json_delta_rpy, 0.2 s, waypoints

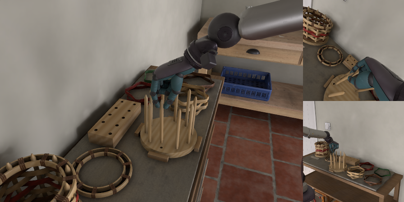R 558 103 180, 7 1 -100, 99 16 7, 0, tips 21 42 124, 21 62 126, 6 35 74, -9 33 67, -20 34 60. Base. Camera 390 637 525, 31 -80 -52, -93 -36 1

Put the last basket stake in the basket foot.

{"arm": {"position": {"x": -5.3, "y": 5.9, "z": -6.7}, "rotation": {"roll": 0.4, "pitch": -1.8, "yaw": 0.0}, "thumb": {"thumb_x": 0.5, "thumb_y": 6.1, "thumb_z": -1.9}, "index": {"index_x": -0.3, "index_y": -5.1, "index_z": -1.4}, "middle": {"middle_x": 0.0, "middle_y": 0.0, "middle_z": -0.1}, "ring": {"ring_x": -0.2, "ring_y": 0.0, "ring_z": 0.1}, "little": {"little_x": 0.6, "little_y": 0.1, "little_z": -0.1}}, "base": {"forward": 0.1, "left": 0.0, "turn_left": 0.0}}
